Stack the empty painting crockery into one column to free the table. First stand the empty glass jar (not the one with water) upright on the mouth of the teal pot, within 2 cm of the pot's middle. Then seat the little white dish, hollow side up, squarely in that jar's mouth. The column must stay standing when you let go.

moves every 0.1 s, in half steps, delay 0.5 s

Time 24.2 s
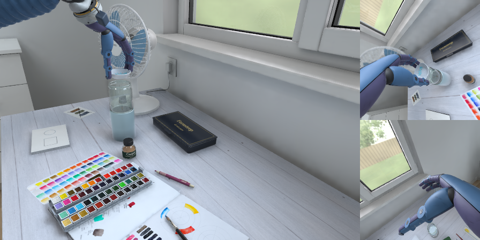C526 R520485285529545584594500467116t515473639i523611642m506611642r489611637e535504146 L451544421486599505445496417061t516461647i523384640m506384645r485352625e326523404

L499496497
L499498497
L499506497
L498512495
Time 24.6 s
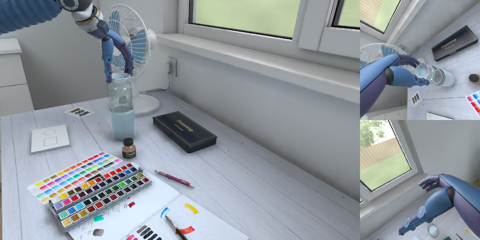C526 R520485285529545584594500467116t515473639i523611642m506611642r489611637e535504146 L450548425486599505444496417061t516461647i523384640m506384645r485352625e324525404

L500514496
L500510496
hold
L499498497
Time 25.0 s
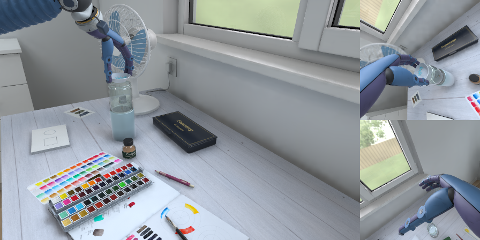C526 R520485285529545584594500467116t515473639i523611642m506611642r489611637e535503146 L450549424486599505444497417061t516461647i523384640m506384645r485352625e324525404

hold
hold
Lt496515501i500493497m500493498
Lt497515501m499493498
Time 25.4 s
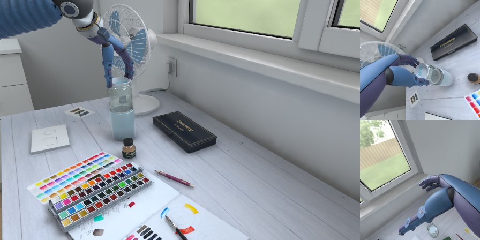C526 R520485285529545584594500467116t515473639i523611642m506611642r489611637e535503146 L450552424486599505444497417061t516461647i523384640m506384645r485352625e323526404

Lt502516501m499493498
Lt504515500i501493497m500493498
Lt504513500i501496499m500494498
Lt502513500i501498500m500494499
Lt500514499i500500501m500496499
Lt500512499i500499500m500496499
